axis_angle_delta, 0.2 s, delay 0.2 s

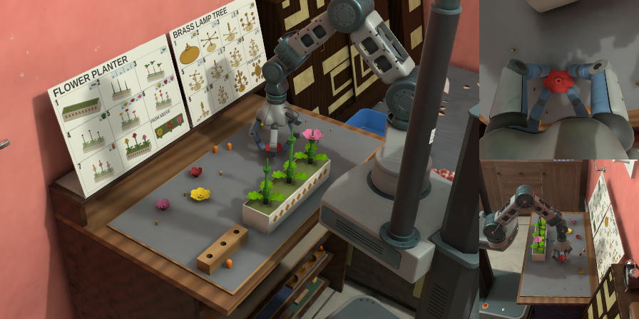R 517 -22 46, 0 0 -100, 73 68 0, 52, tips 0 -36 157, 35 0 157, 0 35 157, -37 0 157. Camera -588 1130 1089, 61 -56 -57, -67 -74 1

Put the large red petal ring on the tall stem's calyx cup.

position: -3.2 2.1 7.0; rotation: -0.05 -0.01 1.00 3.3; gripper: 3.7; thumb: 0.0 0.3 -0.1; index: -0.5 0.0 -0.2; middle: 0.0 -0.6 -0.2; ring: 0.6 0.0 -0.2
